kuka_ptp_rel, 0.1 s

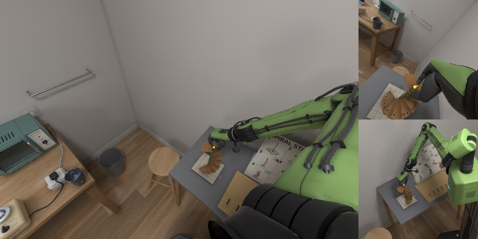R joints -52 100 109 -8 86, 396 -394 241, 1 0 -100, 95 31 1, 10, tips 15 30 124, 15 66 125, 6 45 63, -10 42 57. Torso joints 903. Base. Head -29 46. Camera 121 -39 859, 61 -33 -72, -48 -88 0

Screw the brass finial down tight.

GRIP(16.8)
SET_thumb({thumb_x -4.0, thumb_y 0.6, thumb_z 0.1})
SET_index({index_x 3.6, index_y -0.9, index_z 0.0})
SET_middle({middle_x 0.0, middle_y 0.0, middle_z 0.9})
